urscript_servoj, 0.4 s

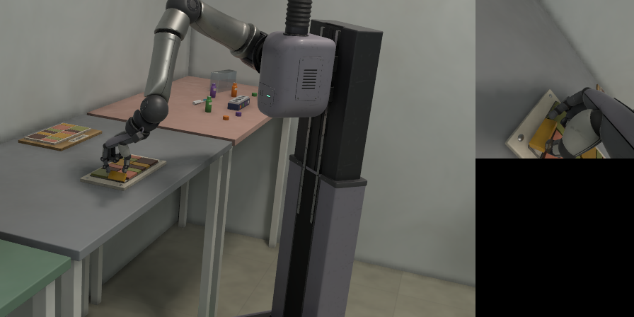R joints 119 -4 28 97 88 53 -42, 513 -54 43, -1 0 -100, 71 -70 0, 14, tips -3 21 102, 13 59 105, 5 36 62, -8 34 55. Torso joints 769. Base. Camera 969 1488 605, -44 -84 -30, -89 44 9
servoj([2.0727, -0.0631, 0.4802, 1.6895, 1.5304, 0.9185, -0.7413])
rq_move(212)
set_thumb([-0.003, 0.021, 0.102])
set_index([0.013, 0.059, 0.105])
set_middle([0.005, 0.036, 0.062])
set_ring([-0.008, 0.034, 0.055])
set_torso([0.769])
set_base([0.000, 0.000, 0.0000])

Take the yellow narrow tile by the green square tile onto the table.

servoj([2.0552, -0.0750, 0.4766, 1.6772, 1.5190, 0.9127, -0.7171])
rq_move(211)
set_thumb([0.023, 0.021, 0.104])
set_ring([-0.009, 0.034, 0.056])
set_torso([0.768])
set_base([0.000, 0.000, 0.0005])
